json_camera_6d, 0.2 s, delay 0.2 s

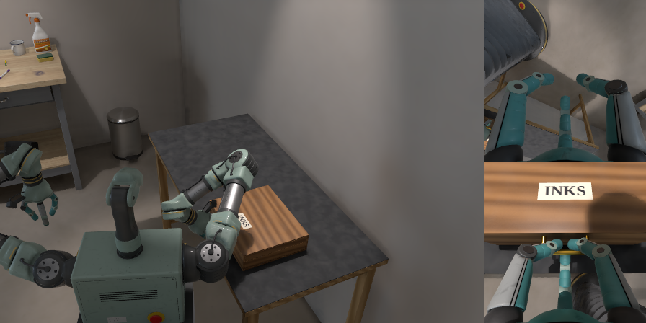R -86 264 1652, 63 42 65, 3 82 -56, 11, tips 0 -14 147, 12 7 147, -11 7 146. L -667 186 1467, -3 83 56, -100 -2 -1, 42, tips 0 29 147, 25 -15 147, -25 -14 147. Base. Camera 1217, 3 -83 -56
{"right": {"position": [-0.086, 0.264, 1.652], "rotation": [0.774, -0.378, -0.509, 0.032, 0.825, -0.564], "gripper": 0.011, "thumb": [0.000, -0.014, 0.147], "index": [0.012, 0.007, 0.147], "middle": [-0.011, 0.007, 0.146]}, "left": {"position": [-0.667, 0.186, 1.467], "rotation": [-0.003, 0.559, -0.829, -1.000, -0.023, -0.012], "gripper": 0.042, "thumb": [0.000, 0.029, 0.147], "index": [0.025, -0.015, 0.147], "middle": [-0.025, -0.014, 0.147]}, "base": [0.000, 0.000, 0.000]}

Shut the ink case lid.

{"right": {"position": [-0.088, 0.265, 1.650], "rotation": [0.774, -0.380, -0.507, 0.034, 0.824, -0.566], "gripper": 0.019, "thumb": [0.000, -0.017, 0.146], "index": [0.015, 0.012, 0.146], "middle": [-0.015, 0.008, 0.146]}, "left": {"position": [-0.668, 0.187, 1.467], "rotation": [-0.003, 0.559, -0.829, -1.000, -0.023, -0.012], "gripper": 0.042, "thumb": [0.000, 0.028, 0.147], "index": [0.025, -0.015, 0.147], "middle": [-0.025, -0.014, 0.147]}, "base": [0.000, 0.000, 0.000]}
